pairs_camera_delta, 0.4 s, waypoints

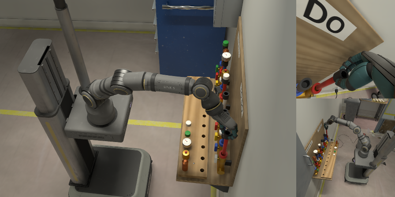R 297 131 1226, 13 67 73, 70 47 -55, 19, tips 13 22 105, 21 54 106, 6 54 105. Base. Camera 1348, -7 -65 -76

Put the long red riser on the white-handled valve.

position x=+1 y=+18 z=+20 rotation rx=+0.0 ry=+0.1 rz=+0.0 grip=-15 thumb thumb_x=+1 thumb_y=+14 thumb_z=-4 index index_x=-1 index_y=-8 index_z=-2 middle middle_x=+0 middle_y=-7 middle_z=-3 | base forward=+0 left=+0 turn_left=+0.0
